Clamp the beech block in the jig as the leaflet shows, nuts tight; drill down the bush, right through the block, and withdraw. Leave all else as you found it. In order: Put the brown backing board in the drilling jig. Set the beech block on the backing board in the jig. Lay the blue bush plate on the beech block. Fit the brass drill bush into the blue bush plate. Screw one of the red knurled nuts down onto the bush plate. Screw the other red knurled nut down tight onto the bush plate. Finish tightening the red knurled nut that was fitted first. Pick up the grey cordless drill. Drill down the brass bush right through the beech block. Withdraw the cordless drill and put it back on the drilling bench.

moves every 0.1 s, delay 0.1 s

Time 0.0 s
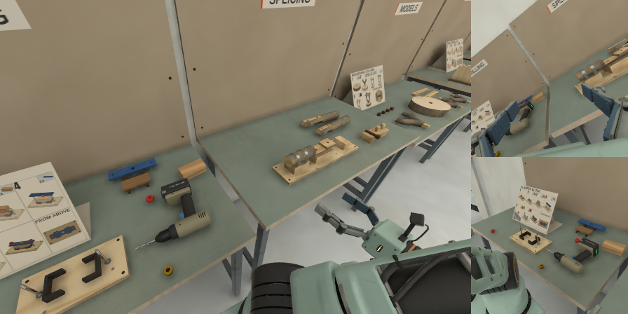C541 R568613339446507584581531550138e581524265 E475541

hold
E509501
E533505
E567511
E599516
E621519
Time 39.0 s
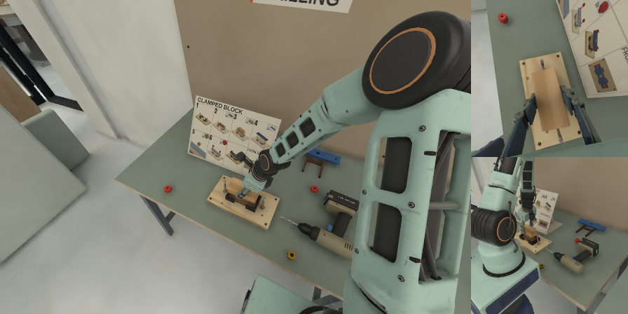C549 R505662357473593526543488589054e549520304 E526549

R500500500
hold
hold
R500504500500501500500
R500508499
R500508500
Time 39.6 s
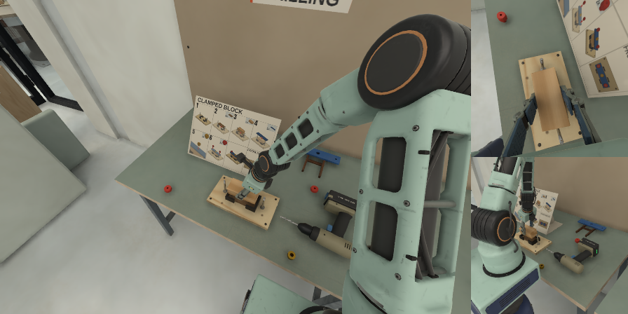C549 R505664357473593526544488589054e549521305 E526549

R501506500
R500505500
R500504500
R498502501
R497501501
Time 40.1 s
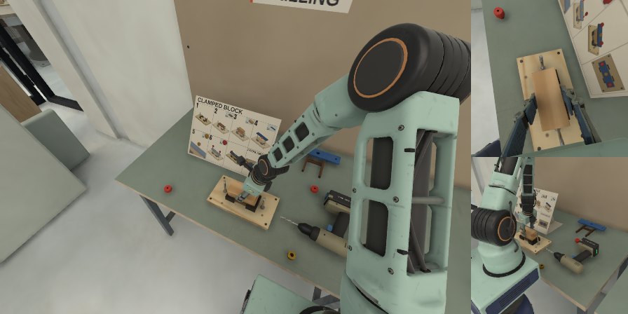C549 R505667357473593526544488589054e548523308 E526549

R498501501501500502500
R499501500503500504500
R499501500503500504500
R499501499502500503500
R498500498501500502500
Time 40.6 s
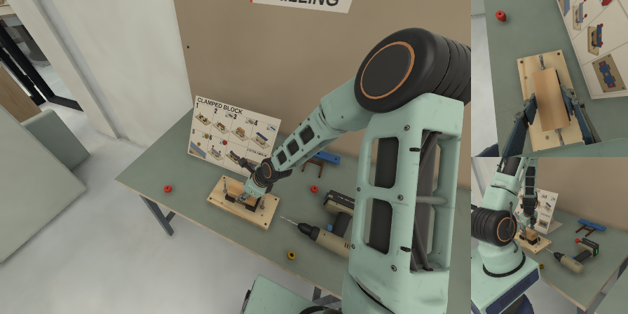C549 R505668357470591528544487589054e551525309 E526549

R498500496500500502500
R498501497497500502500
R500501500494500503500
R501502501492501504500
R501502502493501504500
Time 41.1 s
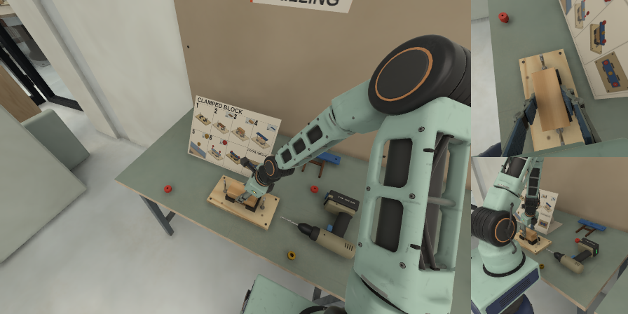C549 R506669357466591523544494589054e557527309 E526549

R501503501496500503500
R501504501
R501504500
R501503500
R501502500
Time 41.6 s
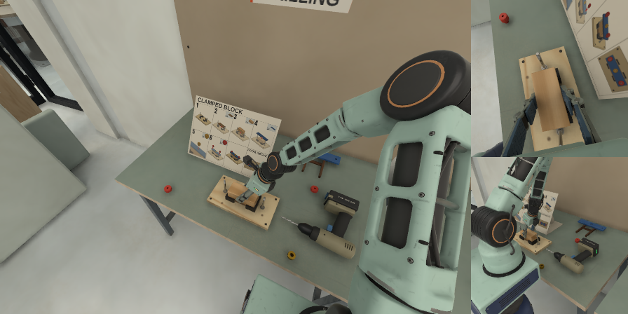C549 R506671358463591518545500589054e565532311 E526549

hold
hold
R500500500500500500516
hold
hold
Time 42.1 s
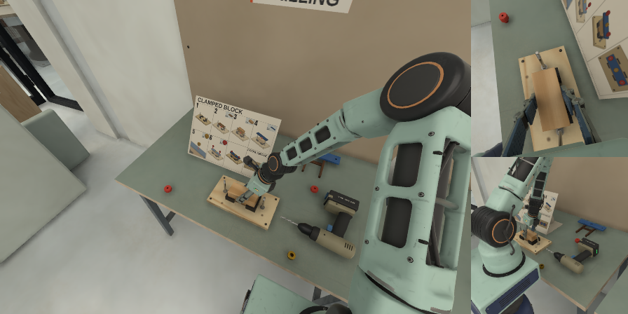C549 R506671358463591518545500589058e565533312 E526549

R500500500
hold
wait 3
R500491500
R500479500
R500467498e506480480
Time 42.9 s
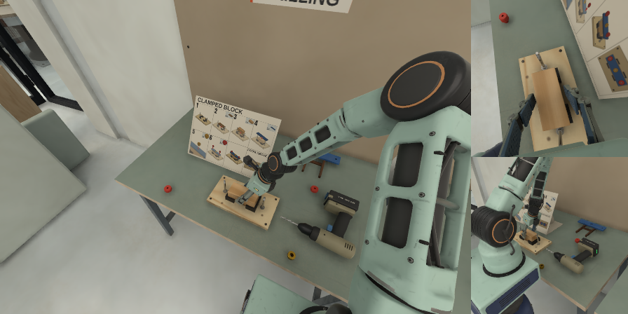C549 R506670358463591519545500589070e565532311 E526549

R498459496e507475474
R494459488e502473472
R490466481e497474473
R491477482e496481479
R494488487e497490488
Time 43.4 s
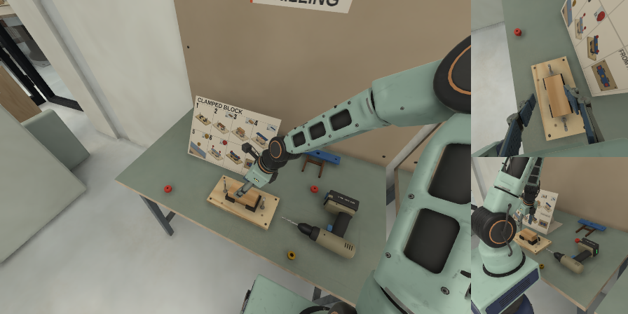C549 R504650353463591519545499589070e566518297 E526549

R497496494e500497495
R498499498e501500499
Re501501501
hold
hold
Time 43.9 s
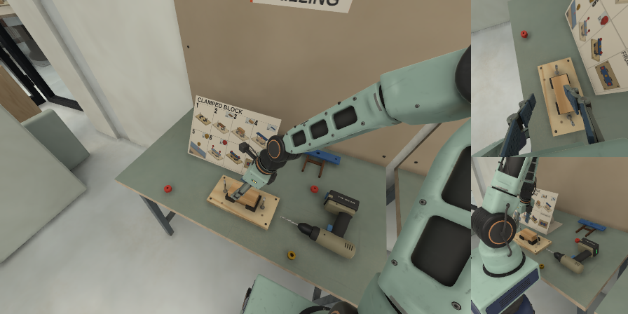C549 R502646349463591519545500589070e565515294 E526549

B504505499
B511512498
B518520497
B522526497
B525529496
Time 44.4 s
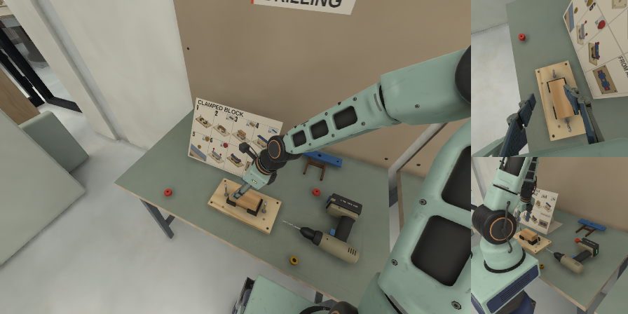C549 R502646349463591519545500589070e565515294 E526549

B525528496
B522524496
B516518497
B509511498
hold
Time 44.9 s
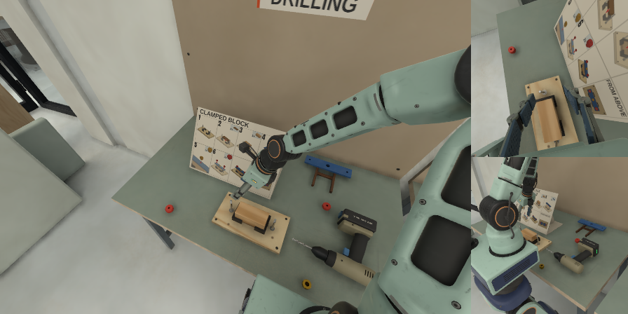C549 R502646349463591518545500589070e565515293 E526549

hold
hold
hold
hold
hold
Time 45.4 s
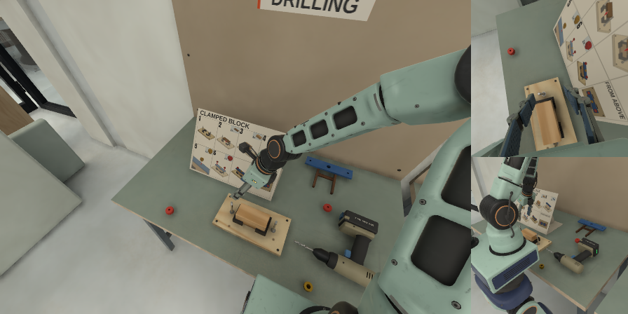C549 R502646349463591518545500589070e565515294 E526549

R510492502
R521484505
R534474509501500500500
R541468511
R545466512501500499500
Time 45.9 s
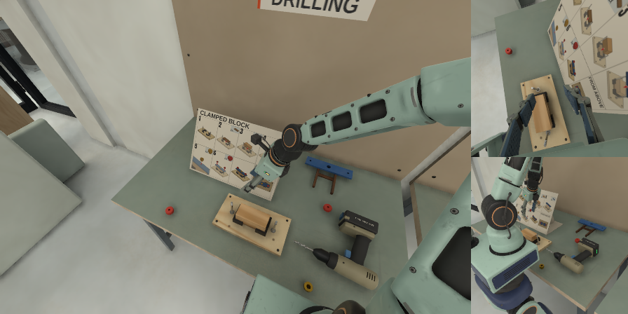C549 R513638352463591520545499589070e572513287 E526549

R547466513501500499500e522497471
R548469515501499499500
R550475516
R552482519501500500500
R554488521502500499500
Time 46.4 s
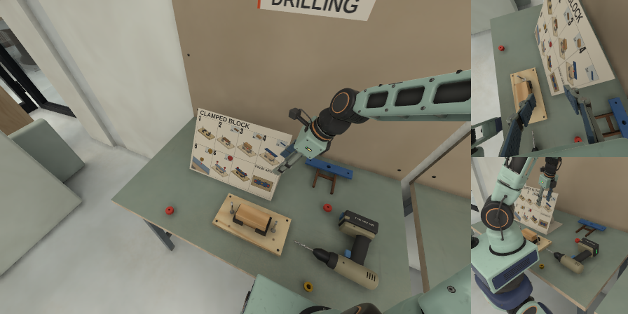C549 R540621360465591521544496590070e583512273 E526549

R554497522e523516502
R553505524502500499500e525522508
R552514525e524525512
R549520525502500499503e522528516
R545526525502501498500e520530518
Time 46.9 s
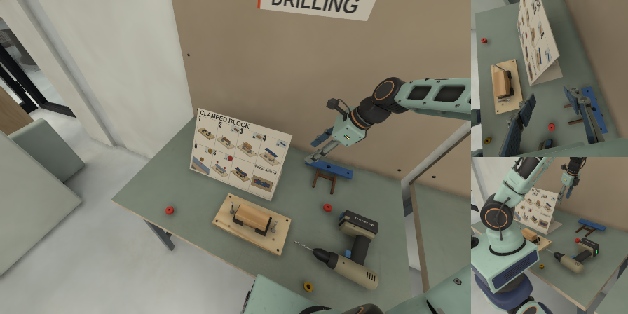C549 R569623373465591524544493590070e596522275 E526549

R543530525502501498500
R542533525
R542535525502500498500
R541536525
R539536525502500499500
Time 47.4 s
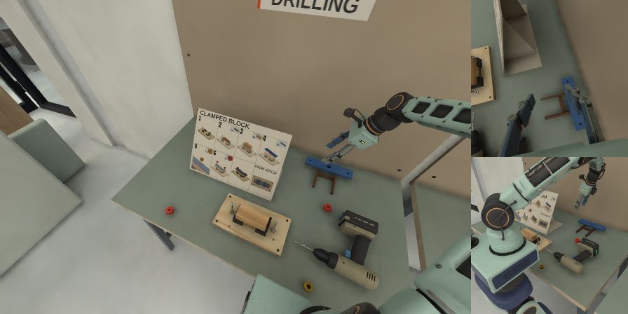C549 R593641386467591526544491589073e606541286 E526549

R538537524502501499500e508546520
R535537522502501498500e505546519
R527534518
R520530513
R511523508
